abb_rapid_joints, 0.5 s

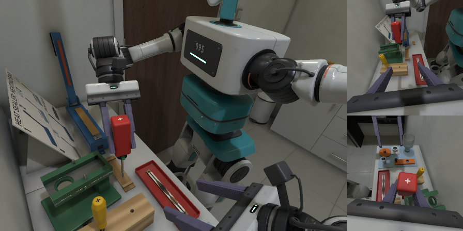R joints 68 9 -62 94 78 -77 -15, 428 146 243, -1 61 -79, 100 1 0, 42. L joints 32 113 -59 114 -14 55 -105, 335 336 238, 28 -77 -57, -94 -33 0, 90. Torso joints 375. Base. Camera 499 519 599, -41 -73 -55, -90 42 12
T_ROB_R: MoveAbsJ [67.9,9.5,-62.0,94.5,78.1,-77.4,-15.0], vmax, fine, tool0;
T_ROB_R: g_MoveTo 41.7;
T_ROB_L: MoveAbsJ [32.1,113.2,-59.5,113.7,-14.3,55.2,-105.2], vmax, fine, tool0;
T_ROB_L: g_MoveTo 89.6;
Set_torso [374.8];
Set_base [0.0,0.0,0.0];

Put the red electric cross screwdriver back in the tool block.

T_ROB_R: MoveAbsJ [71.0,-8.4,-63.8,69.4,82.4,-76.7,-34.9], vmax, fine, tool0;
T_ROB_R: g_MoveTo 31.8;
T_ROB_L: MoveAbsJ [32.1,113.2,-59.5,113.8,-14.2,55.1,-105.2], vmax, fine, tool0;
Set_base [-0.1,0.0,0.0];
